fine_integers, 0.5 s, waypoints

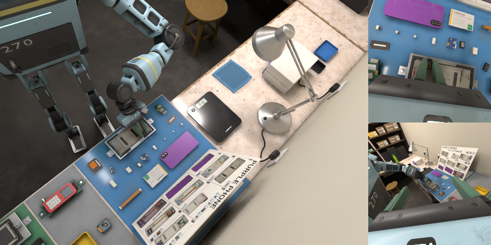R 376 -241 396, 29 92 -27, 95 -31 -2, 110. L 467 206 35, 55 14 -82, 24 -97 0, 14. Base. Camera 810 57 1027, -28 29 -91, 50 86 12
37608,-24125,39584,-16728,-11938,-12474,11000,46714,20584,3507,-29104,-3560,-9012,1442,0,0,0

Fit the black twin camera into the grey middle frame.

37603,-24128,39610,-16727,-11938,-12475,11000,47076,19474,4428,-29200,-3249,-9037,1427,5,6,0
